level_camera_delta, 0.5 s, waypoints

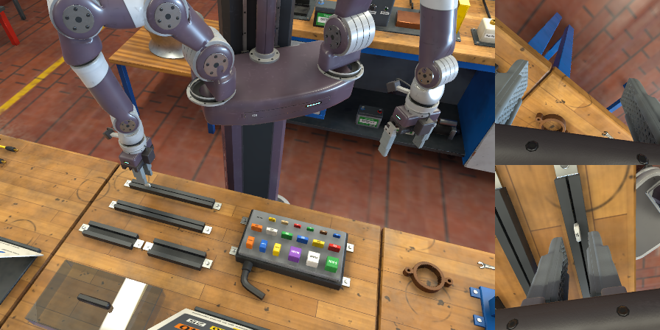R -303 787 665, 0 100 0, 29 0 96, 23. L 402 639 643, 0 100 0, 96 0 29, 94. Base. Camera 855, 0 74 67, 100 0 0

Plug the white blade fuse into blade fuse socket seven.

R500532500500499500495 L500500500 B500500500
